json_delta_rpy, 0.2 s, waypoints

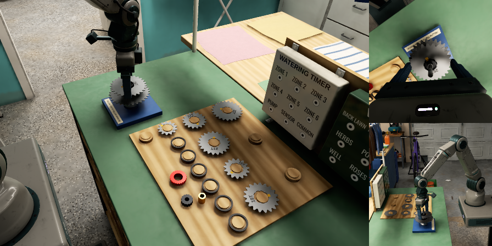R 460 244 962, -4 3 -100, 41 91 2, 102. Base. Camera 230 -464 1461, 39 63 -67, 86 -51 1

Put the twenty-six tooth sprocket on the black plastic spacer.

{"arm": {"position": {"x": 0.3, "y": -0.4, "z": -5.1}, "rotation": {"roll": -1.3, "pitch": -1.6, "yaw": 0.0}, "grip": 0.85}}
